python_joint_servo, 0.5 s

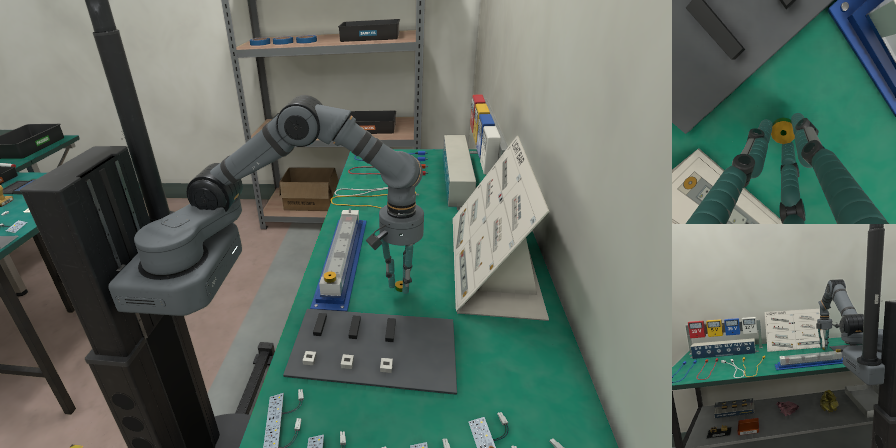R joints -67 69 47 79 -17 63 -111, 566 126 44, 0 0 -100, -100 -3 0, 29. Torso joints 798. Base. Camera 600 -778 734, -17 85 -50, 98 16 -7
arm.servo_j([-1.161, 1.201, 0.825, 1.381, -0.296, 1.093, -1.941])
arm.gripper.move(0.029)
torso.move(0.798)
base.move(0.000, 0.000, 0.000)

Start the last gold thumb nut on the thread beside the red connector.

arm.servo_j([-1.281, 1.110, 0.642, 1.500, -0.323, 1.163, -2.222])
arm.gripper.move(0.027)
